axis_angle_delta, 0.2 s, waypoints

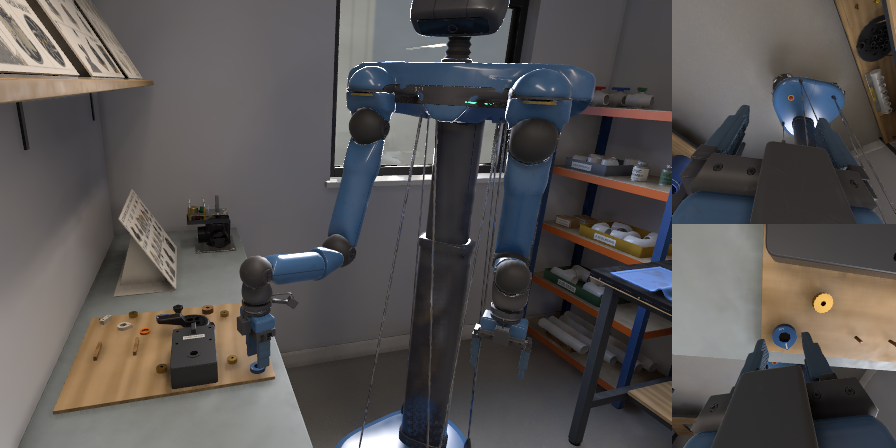R 511 -292 907, 0 0 -100, -47 -88 0, 49. L 300 234 940, 0 0 -100, 0 -100 0, 94. Base. Camera 1257 278 1541, -85 -43 -30, -46 89 4

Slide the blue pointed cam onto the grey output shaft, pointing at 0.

right position: 0.0 -0.1 -2.1; rotation: 0.00 0.00 1.00 2.5
left position: 0.0 0.0 0.0; rotation: -0.40 0.57 -0.71 0.3
base: 0.0 0.0 0.0
